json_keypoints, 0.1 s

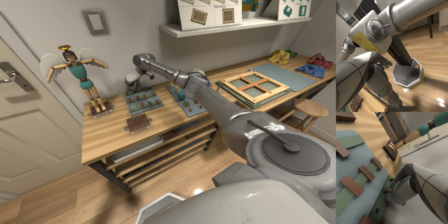R 833 -112 44, 37 0 -93, -1 100 0, 6, tips 16 35 134, 17 67 136, 7 47 80, -11 43 71. L 306 362 218, 0 0 -100, 71 71 0, 104, tips 9 10 133, 25 -112 135, 6 -113 135, -11 -113 131. Base. Head -26 46. Camera 128 -34 501, 62 -31 -72, -44 -90 0
{"right": {"points": [788.6, -112.2, 155.3, 832.9, -125.1, 43.8, 832.7, -98.8, 43.7], "thumb": [16.0, 34.5, 133.7], "index": [16.8, 67.1, 135.6], "middle": [7.0, 47.0, 79.9], "ring": [-10.7, 43.4, 71.3]}, "left": {"points": [306.0, 362.1, 337.9, 350.1, 405.8, 218.0, 262.4, 318.5, 217.7], "thumb": [8.8, 10.0, 133.1], "index": [24.9, -112.4, 134.9], "middle": [6.5, -112.6, 135.3], "ring": [-11.3, -113.2, 131.3]}, "base": [0.0, 0.0, 0.000], "head": [-0.455, 0.800]}

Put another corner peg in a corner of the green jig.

{"right": {"points": [788.6, -111.8, 147.2, 832.9, -124.8, 35.7, 832.7, -98.4, 35.6], "thumb": [16.4, 34.4, 133.8], "index": [16.3, 66.3, 135.5], "middle": [6.9, 46.6, 79.6], "ring": [-10.9, 43.2, 70.8]}, "left": {"points": [306.0, 362.1, 337.8, 350.2, 405.9, 218.0, 262.5, 318.6, 217.7]}, "base": [0.0, -0.1, 0.000]}
